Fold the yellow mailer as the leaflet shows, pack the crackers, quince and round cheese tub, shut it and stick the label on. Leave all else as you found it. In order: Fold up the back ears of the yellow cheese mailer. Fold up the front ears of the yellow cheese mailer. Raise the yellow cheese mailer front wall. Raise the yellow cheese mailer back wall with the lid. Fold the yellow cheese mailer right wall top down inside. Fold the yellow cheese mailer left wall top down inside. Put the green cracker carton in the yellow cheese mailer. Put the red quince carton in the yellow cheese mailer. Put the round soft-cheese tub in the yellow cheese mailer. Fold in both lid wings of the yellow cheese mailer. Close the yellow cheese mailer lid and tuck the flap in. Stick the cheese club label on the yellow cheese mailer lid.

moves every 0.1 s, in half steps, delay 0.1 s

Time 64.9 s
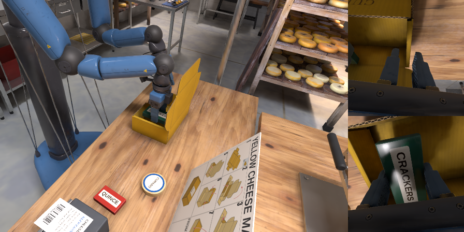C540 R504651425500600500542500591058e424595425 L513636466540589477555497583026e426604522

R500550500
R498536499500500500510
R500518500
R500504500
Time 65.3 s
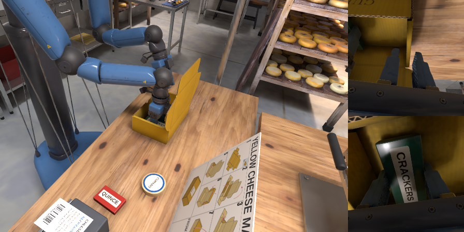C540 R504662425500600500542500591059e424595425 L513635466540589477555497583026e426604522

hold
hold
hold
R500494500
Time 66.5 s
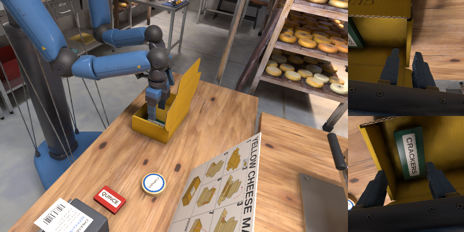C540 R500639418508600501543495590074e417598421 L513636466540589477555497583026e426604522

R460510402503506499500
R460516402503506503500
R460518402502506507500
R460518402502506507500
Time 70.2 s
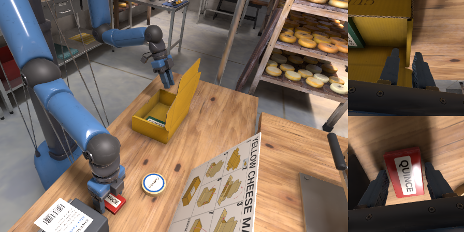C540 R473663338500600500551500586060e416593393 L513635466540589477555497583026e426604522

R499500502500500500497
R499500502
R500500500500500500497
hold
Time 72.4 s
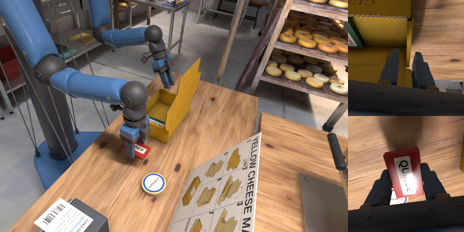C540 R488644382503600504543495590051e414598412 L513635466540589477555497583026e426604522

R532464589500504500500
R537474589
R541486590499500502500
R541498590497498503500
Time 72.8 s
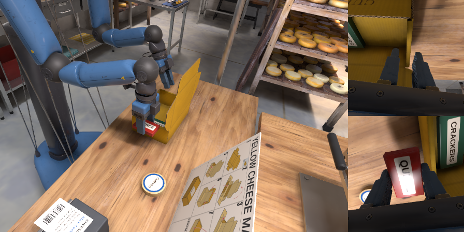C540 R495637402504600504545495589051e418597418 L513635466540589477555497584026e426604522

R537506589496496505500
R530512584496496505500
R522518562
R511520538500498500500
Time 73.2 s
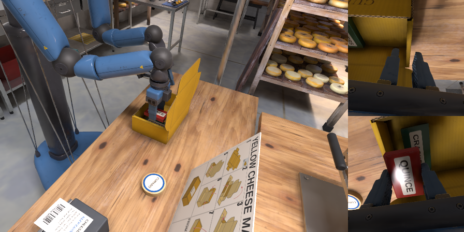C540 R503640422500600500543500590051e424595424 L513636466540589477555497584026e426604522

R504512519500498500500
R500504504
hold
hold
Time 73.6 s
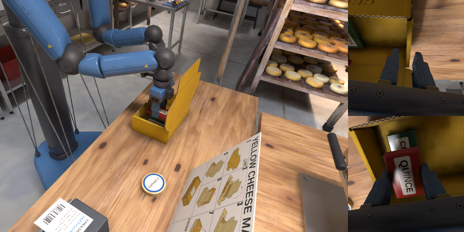C540 R504642425500600500542500591051e424595425 L513635466540589477555497583026e426604522

R500524500
R500548500
R498552499
R498546499
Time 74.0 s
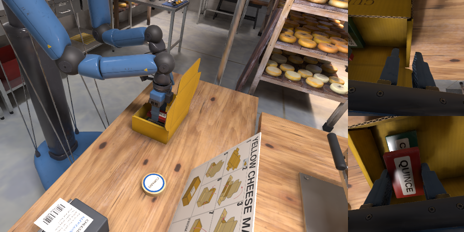C540 R504649425500600500542500591051e424595424 L513636466540589477555497583026e426604522

R500538500
R500528500500500500510
R500512500
hold
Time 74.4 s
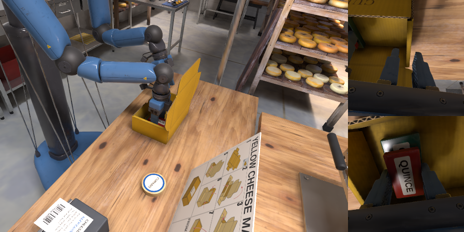C540 R504657425499600500542500591051e424595424 L513635466540589477555497583026e426604522

hold
R499494502 L502498501
R500468500 L508494507503504499500
R501438498 L514490514504508500500
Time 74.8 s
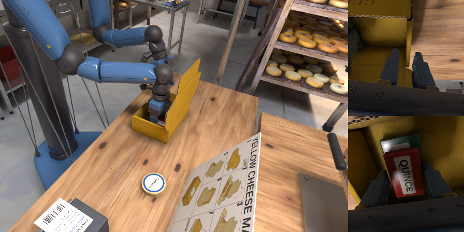C540 R504654425500600500542500591061e424595425 L514635467540589477556496583026e426604522

R498430493501502498500 L519488518504510500500
R494440483499504497500 L523488519504512500500
R484458464498508495500 L524488522504514500500
R476472444499512491533 L524486522504514500500
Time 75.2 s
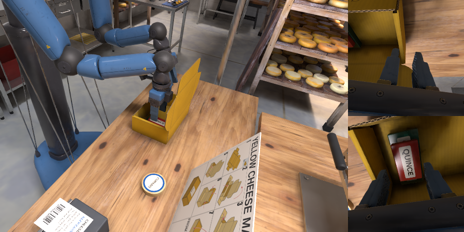C540 R503641422502600500544500590061e422596423 L518633471538590477562494578026e430604521

R466490427498516489500 L524486522504514500500
R457504415496518488500 L524486522504514500500
R453510409496520488500 L526486523503512499500
R456512408498520489500 L524486522503512499500
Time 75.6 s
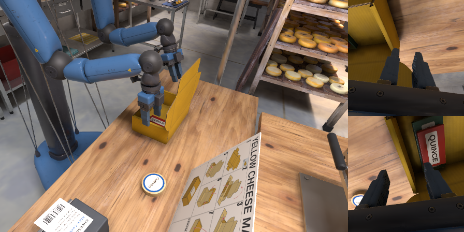C540 R494640402512599497557496582074e410600419 L524630476535590475571491570026e434604520

R464514407498520493500 L520488520504512500500
R480514405499520497500 L518490520503510499500
R508518405501518503500 L517492517502508501500
R531520407502514507500 L517492513502508501500
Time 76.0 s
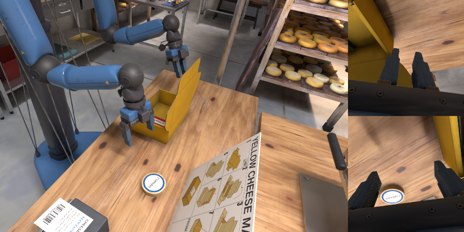C540 R490644381514599496568494573094e409600414 L528627481534591474576490564026e438603520

R545516410503512510500 L514494509503508499500
R549512416505512510500 L509494510
R546506423504510512500 L506496507500502500500
R539504431504508512500 L501498503
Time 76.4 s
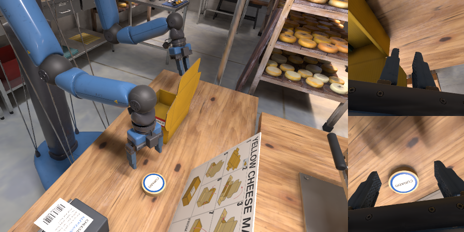C540 R499647364506600498574497567094e427590401 L531626483533591474579489561026e440602520

R527506450503506508500
R516508468502504505500
R508506486
hold
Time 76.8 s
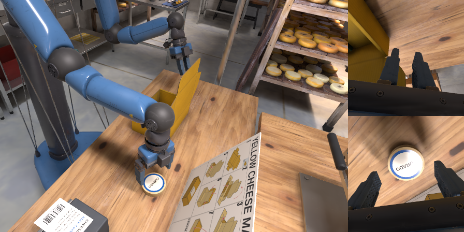C540 R505649354500600500577500564094e436581394 L531626483533591474579489560026e440602520

R499500502
hold
R500504500
R500530500
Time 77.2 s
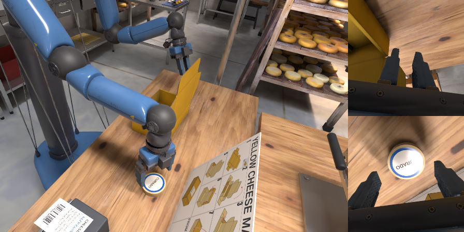C540 R505649354500600500577500564094e436581394 L531626483533591473579489560026e440602520

R500558500
R500562500
R500550500
R500528500
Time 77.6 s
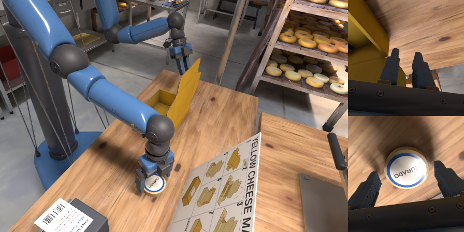C540 R505662354500600500577500564094e439578392 L531626483533591474579489560026e440602520

hold
hold
R499498502500500500497
hold
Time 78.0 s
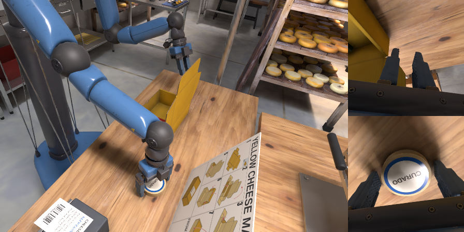C540 R505662354500600500577500564094e440577392 L531626483533591474579489560026e440602520

hold
R500500500500500500496
R500500500500500500497
hold
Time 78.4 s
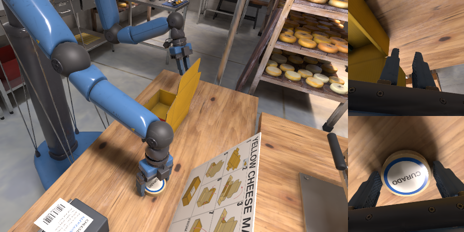C540 R505663354500600500577500564088e440577392 L531626483533591474579489560026e440602520

R498498499500500500497
hold
R500500500500500500497
hold
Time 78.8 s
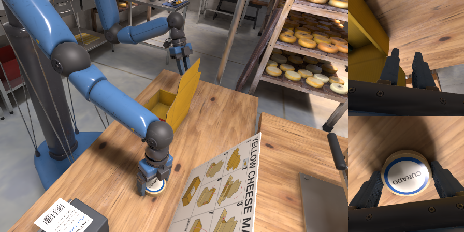C540 R505662354500600500577500564082e440577392 L531626483533591474579489560026e440602520

R500498500500500500497
hold
R500500500500500500497
hold
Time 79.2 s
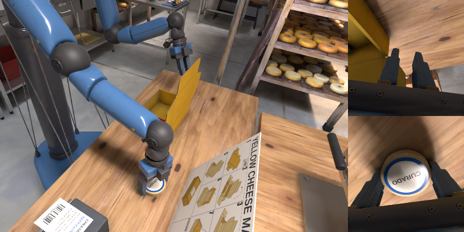C540 R505663354500600500577500564079e440577392 L531626483533591474579489560026e440602520

R499494502
R496476509500496500500
R492456521503492499500
R483448540503486499500
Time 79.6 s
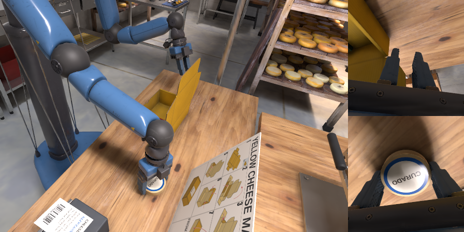C540 R504658356500600501575499566079e436581394 L531626483533591474579489560026e440602520

R472448558503478499500
R460452572503474499500
R456456582503472499500
R454460587503472497500
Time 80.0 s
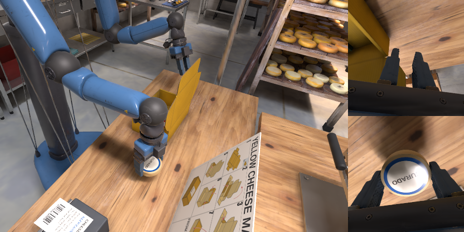C540 R498648369501600502563497577079e423593405 L531626483533591474579489560026e440602520

R455462590503472497500
R463464593501472496500
R475468595500472496500
R493476598500476496500
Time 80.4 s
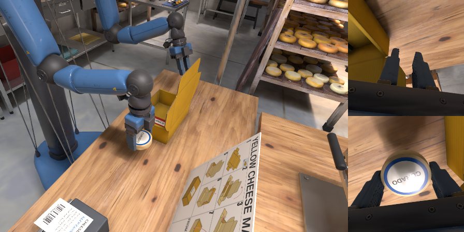C540 R489640389504600504545495589079e412599415 L531626483533591474579489560026e440602520

R516484600500480496500
R536494597500484494500
R550502594500488494500
R558506590
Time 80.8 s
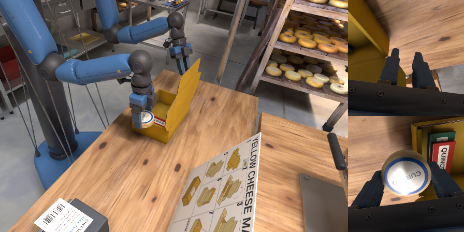C540 R493637410508600504532494595079e413600421 L531626483533591474579489560026e440602519

R561506587501500498500
R559506587500504500500
R557506588499506502500
R551506586499510508500
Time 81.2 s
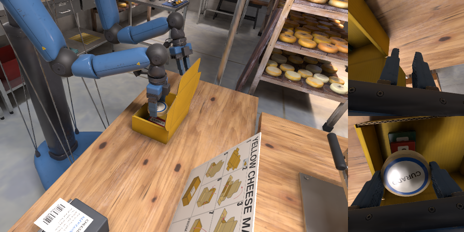C540 R505639430508600503532495595079e424595427 L531626483533591474579489560026e440602519

R545506579498514512500
R530510556496514509500
R516514532498510506500
R506510513
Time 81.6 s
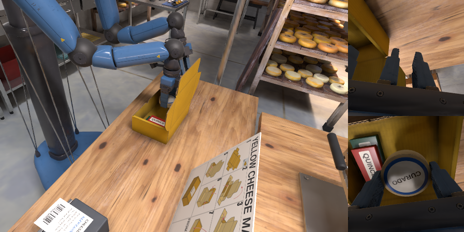C540 R513641445501600500541500591079e434588433 L531626483533591474579489560026e440602520

hold
hold
hold
R500532500
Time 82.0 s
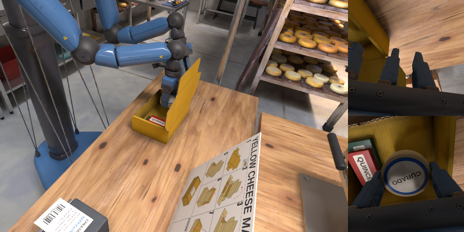C540 R514642446500600500542500591079e435588433 L531626483533591474579489560026e440602520

R499564502499500502500
R497572501
R500562500
R500550500
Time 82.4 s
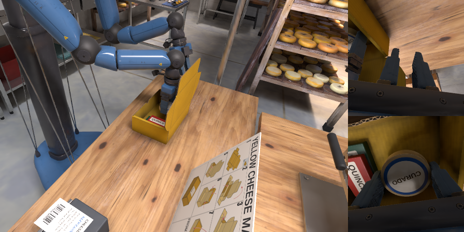C540 R514655446499600500542501591079e436587433 L531626483533591474579489560026e440602520

R500536500501500498510
R500520500
hold
R500498500
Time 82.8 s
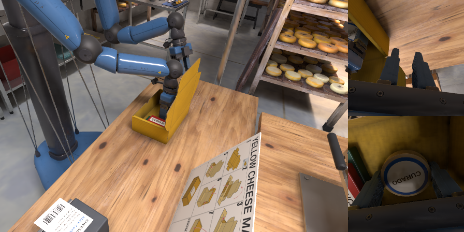C540 R514662446500600500542500591079e436587433 L531626483533591474579489560026e440602520

hold
hold
R498494499 L500498500500502500530
R500466500 L505498498503510499500
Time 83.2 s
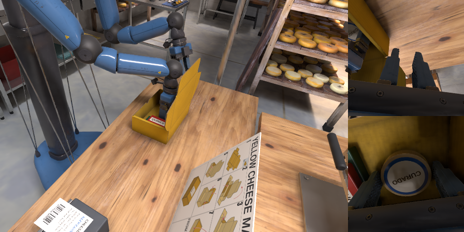C540 R514662446500600500542500591089e436587433 L531626483533591473579489560026e440602520

R500438500 L510498497506516500500
R498430495500494500500 L512498496506518500500
R495438485498486499500 L512496496507520498500
R488456474498478499500 L510496497507522498500
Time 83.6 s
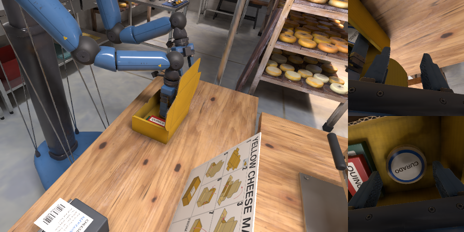C540 R513647445501600500537500593089e434589432 L533626482529592473587486548056e445601518

R482474468496472499500 L510496495507520498500
R480486462496468499500 L510496495504520500500
R479494460496466499497 L510498495506520500500
R478498457496464499500 L510496495507520498500
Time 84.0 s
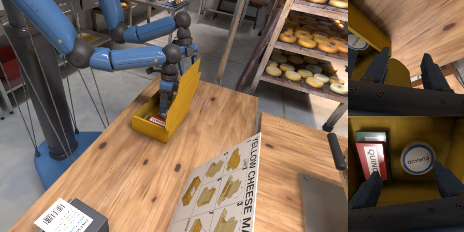C540 R510644438502600498517502598089e428592429 L535625481526593473593484534056e449600517

R477498455494464498500 L508496495504520500500
R475496454494466498500 L508496495504520500500
R473492453497466497497 L510496495507520498500
R470486448497466497500 L510496497507520498500
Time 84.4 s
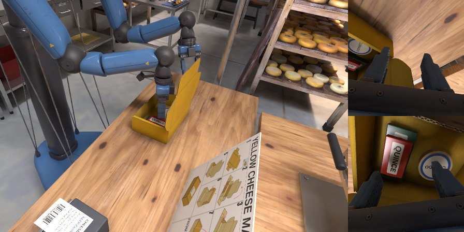C540 R504643426506600496487505599083e421596426 L538624480522594474597482517056e454598516

R468478443497466497497 L508496497504520500500
R467468440500466496500 L508498497504520500500
R466462438500464494497 L510496497504522500500
R470458437500464494500 L510496497506522500500
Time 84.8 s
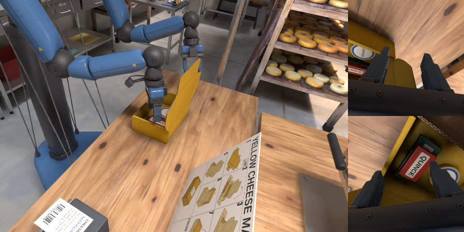C540 R498637415510599497465506593077e414599422 L540624479518595474598482502056e458596515

R478458440500466494497 L510496497507520498500
R488462442500466494500 L509496499505520498500
R495468445498466495497 L511496500504520500500
R503474448498466495500 L511496500504520500500
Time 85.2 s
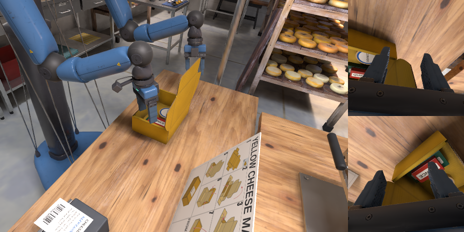C540 R494628400516599501439509579071e412599417 L542623479514596476597481484056e462594514

R508478450498466495497 L511494500504520500500
R514482452498466495500 L511496500504520500500
R518484453498466495497 L511494498504520500500
R521486455496466494500 L508494495504520500500
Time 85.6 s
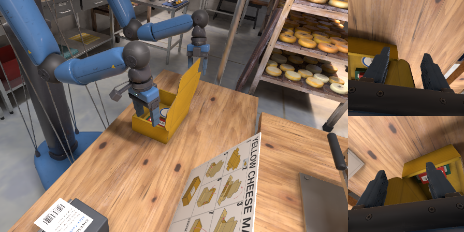C540 R496624390519598504423512562065e416597412 L544622479511597477594482470056e466592513

R526488461496468494497 L509494488504518500500
R527490478498474495500 L505496482503512499500
R526494493499484497497 L501496481503506499500
R515496499499492497500 L498498489
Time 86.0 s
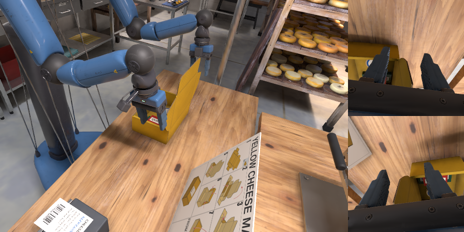C540 R502622383522597507412517544059e422594408 L546621476509597478589482459056e468590510

R504498501498498499497
R499500502500500500500
hold
L500500500
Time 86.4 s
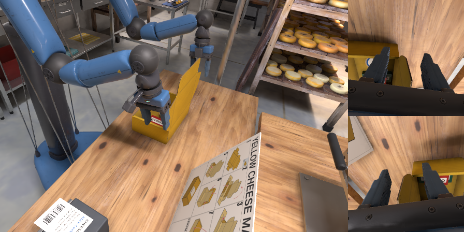C540 R503621384522597507411517542056e422594408 L546621475509597479589483458056e468590510

R501498503 L500500496
R509498521 L491500479
R517500539500500500460 L482500463498500499460
R517500539500500500460 L480500462498500499460
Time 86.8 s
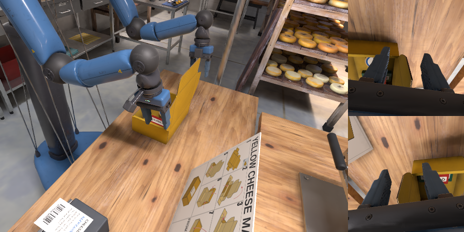C540 R505621387522597507411517542056e423594410 L544621472509597479589482459056e467590509

R511498532500500500460 L481498471500500500460
R503498520 L487498484500500500460
R495500509 L491500496500500500467
R492500503500500500460 L490500503
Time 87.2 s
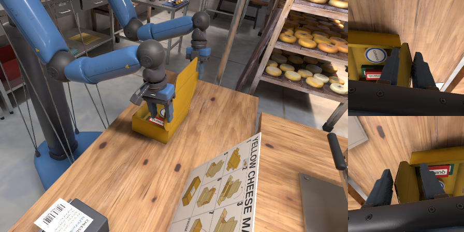C540 R506621393522597507411517542027e423594412 L541621467510597479589482459016e466591507

R492500503500500500473 L490500505
hold
R495500502501502498500 L497500501499498502500
R492500505501516496500 L492500503496486500500
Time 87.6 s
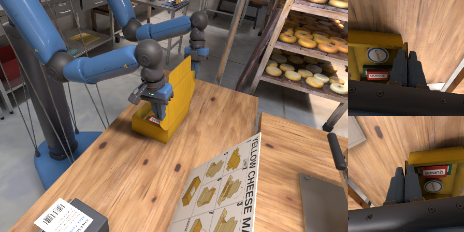C540 R505621393522597507411517542006e422595412 L540621467509597479589482459006e465592508

R486502510502530494500 L485502507492470499500
R482504513504536491500 L480504507490464498500
R480504514505538491500 L478504507490464498500
R482504514505536491500 L479504505490464498500
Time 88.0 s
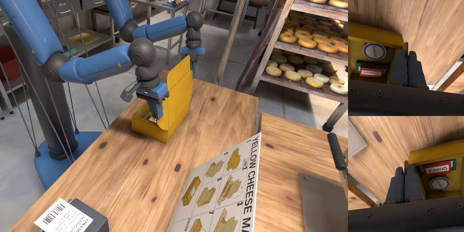C540 R502622395529596503426520564006e415598415 L536622469516596476596479484006e458596511

R486506514505536493500 L480506503489462500500
R488506515505536491500 L478506500489462500500
R487506517505536491500 L479504499489464500500
R488506519507536492500 L479504499489464500500
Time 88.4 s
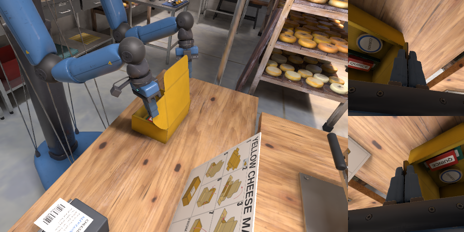C540 R499623398534594499445521581006e407601418 L532623469523594474597479510006e449599513

R490506520507536492500 L480506497489464500500
R490506520507536492500 L479506494489466500500
R493506519505536491500 L479506492489466500500
R495506519505536491500 L480506490487466499500
